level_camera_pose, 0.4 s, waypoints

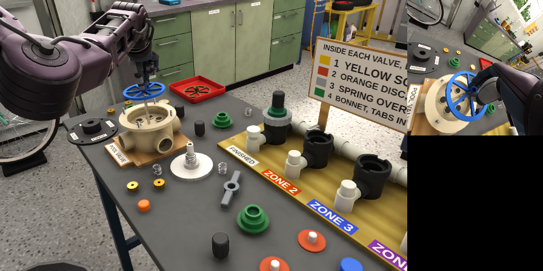R -168 294 721, 0 100 0, -3 0 100, 7, tips 13 29 104, 20 49 105, 5 50 104, -8 36 47, -18 35 43. Base. Camera 471, -2 53 85, 100 5 0
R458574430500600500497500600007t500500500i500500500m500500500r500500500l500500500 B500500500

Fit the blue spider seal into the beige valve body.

R458579430496600504501496600000t502518493i499491497m500492497
